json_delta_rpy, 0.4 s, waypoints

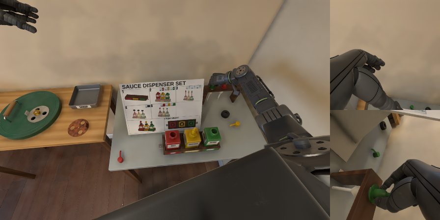R 573 -487 158, 41 -24 -88, 50 87 0, 6, tips 12 26 105, 13 51 106, 5 37 54, -8 34 49, -18 33 45. L 561 143 611, 7 -81 -58, -99 -11 2, 81, tips 13 10 103, 18 -89 104, 3 -89 105, -11 -90 102, -24 -88 86. Base. Head -20 56. Camera 121 -25 767, 52 -19 -83, -34 -94 0

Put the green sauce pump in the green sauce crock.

{"right": {"position": {"x": -0.3, "y": -0.5, "z": 84.3}, "rotation": {"roll": 0.1, "pitch": 0.0, "yaw": 0.0}, "grip": 0.00, "thumb": {"thumb_x": 1.9, "thumb_y": 11.7, "thumb_z": -3.2}, "index": {"index_x": 1.4, "index_y": -9.7, "index_z": -3.1}, "middle": {"middle_x": -0.1, "middle_y": -0.1, "middle_z": -0.1}, "ring": {"ring_x": 0.0, "ring_y": 1.0, "ring_z": -1.7}, "little": {"little_x": -0.1, "little_y": 1.4, "little_z": -1.6}}, "left": {"position": {"x": -0.1, "y": -0.5, "z": 0.2}}}
